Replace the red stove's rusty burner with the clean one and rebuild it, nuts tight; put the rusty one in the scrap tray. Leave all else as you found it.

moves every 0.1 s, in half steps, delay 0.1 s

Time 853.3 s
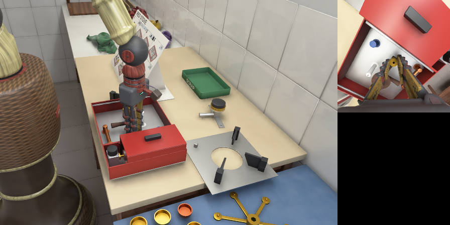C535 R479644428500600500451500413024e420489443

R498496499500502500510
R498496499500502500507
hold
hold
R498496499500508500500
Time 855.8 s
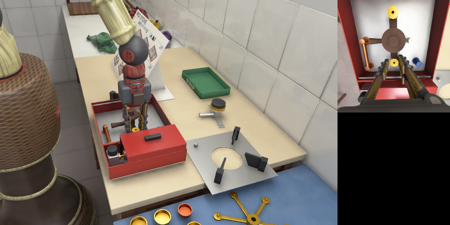C535 R479644427500600500598500518031e420489443

R499496502500624500500
R499496502500622500500
R497498501498622499500
R497496501498624499500
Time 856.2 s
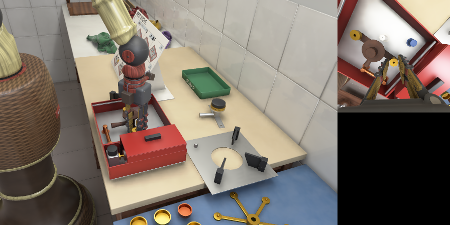C535 R479644427500600500576501435031e420489443

R497496503500624500500
R499496502500616500490
R497498501500574500500
hold
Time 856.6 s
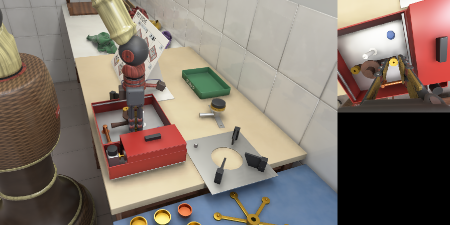C535 R479644427500600500502500400031e420489443

R497496501500504500500
hold
hold
hold
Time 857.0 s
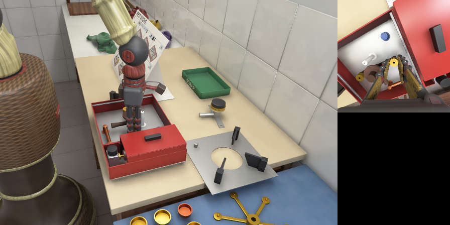C535 R479644428499600501497501400025e420489443

hold
R498496499498492499495
R498496499498450499500
R498496499500404500500
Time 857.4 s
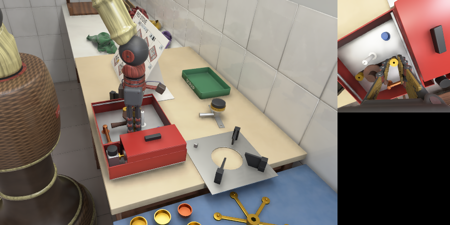C535 R479644428500600500502500400025e420489443

R498496499500380500500
R498496499501376498500
R498496499501376498500
R498496499500376500500
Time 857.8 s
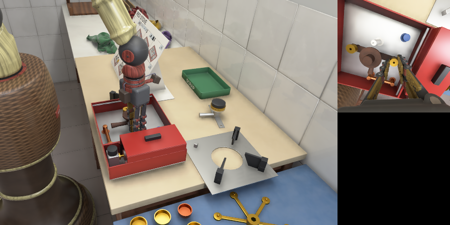C535 R479644427500600500583500444024e420489443

R497496501500376500500
R497496501500376500500
R497496501500378500500
R497496501500378500500
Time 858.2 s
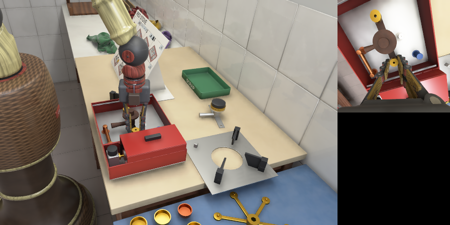C535 R479644427500600500596500529024e420489443

R497494503500376500500
R497494503500376500500
R495494502500376500500
R495494502500376500500
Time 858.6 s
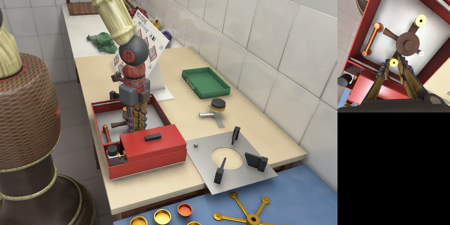C535 R480644427500600500537500593024e420489443

R495494502500376500500
R495494502500376500500
R495494502499376502500
R494494499499378502500
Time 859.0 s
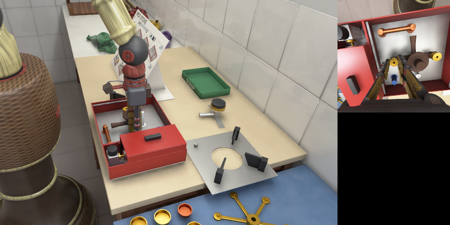C535 R480644428500600500451500587024e420489443

R494494499500378500500
R494494499500376500500
R494494499497376501500
R494494499497376501500
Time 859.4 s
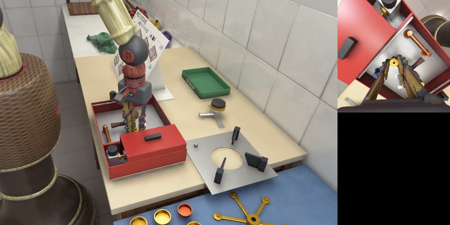C535 R480644428500600501401500517024e420489443

R495494498498376499500
R495494498500376500500
R495494498500376500500
R496494498500384500500
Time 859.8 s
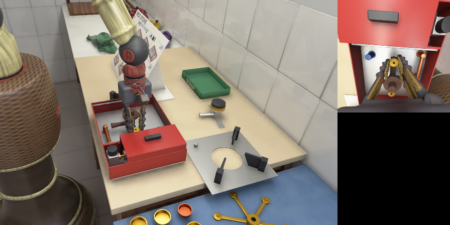C535 R479644428500600500425500434024e420489443

R496494498500426500500
hold
R496494498498496499500
hold
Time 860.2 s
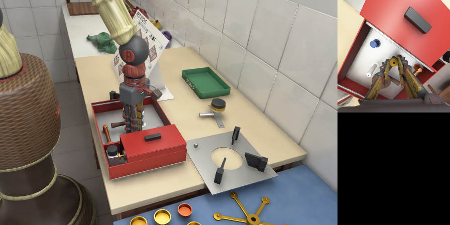C535 R479644428500600500451500413024e420489443

hold
R497496501500500500500
hold
hold
hold
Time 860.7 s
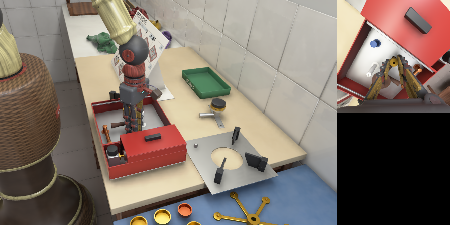C535 R479644428500600500451500413024e420489444

R497496501500500500500
hold
hold
hold
R497496501500500500510
R497496501500500500506
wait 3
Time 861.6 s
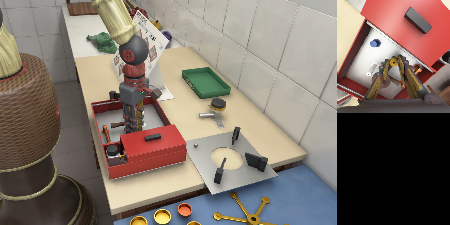C535 R479644428500600500451500413033e420489443

R500496500500530500500
R498496499500574500500
R496496498500604500500
R496496498500618500500
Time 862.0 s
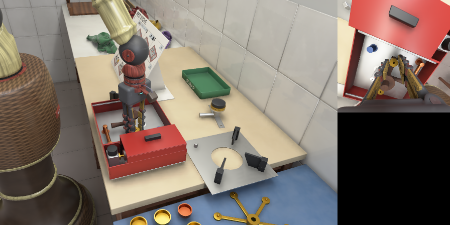C535 R479644427500600500419500442030e420489443

R497496501500622500500
R499496502500624500500
R499496502500624500500
R497496501500622500500
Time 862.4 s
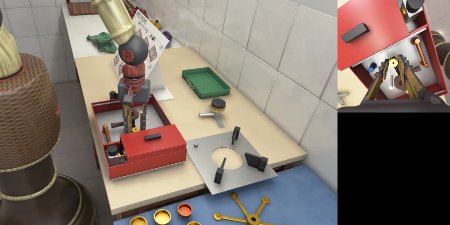C535 R479644427500600500404500527030e419489443

R497498501499622502500
R497498501499624502500
R499496502500624500500
R497496501500624500500
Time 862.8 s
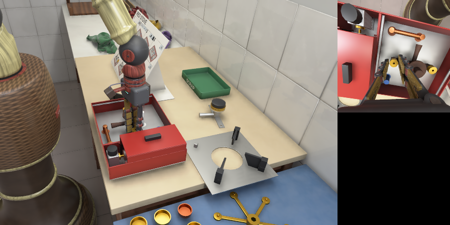C535 R479644427500600500460500592030e420489443

R497496501500624500500
R497496501500622500500
R497496501500622500500
R497498501500624500500
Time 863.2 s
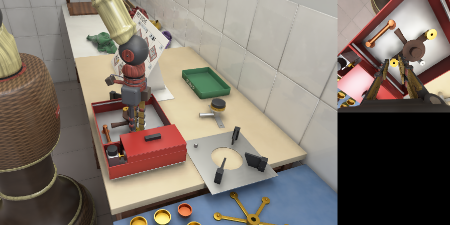C535 R479644427500600500546500589030e419489443

R497498501500624500500
R499496502500624500500
R499496502500624500500
R497496501500622500500
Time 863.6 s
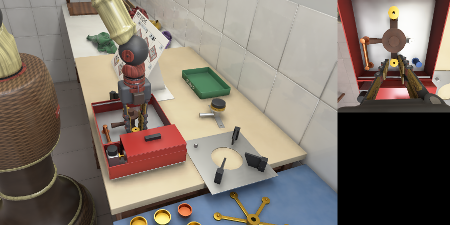C535 R479644427500600500598500520030e420489443

R497496501500622500500
R497496501500624500500
R497496501500624500500
R497498501500624500500
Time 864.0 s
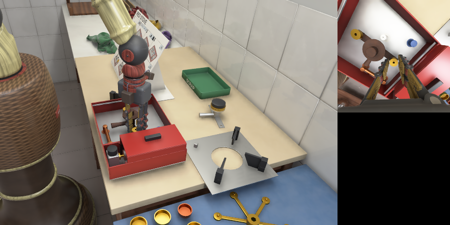C535 R479644427500600500584500445030e419489443

R499498502500622500500
R499496502500622500500
R497496501500600500491
R497496501500554500500
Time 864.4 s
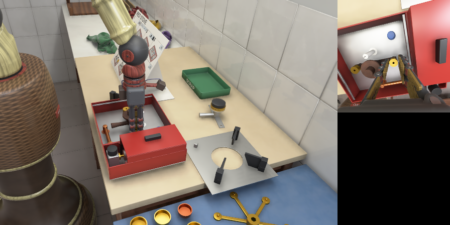C535 R479644427500600501505501400030e419489443

hold
R499496502498502499500
hold
hold
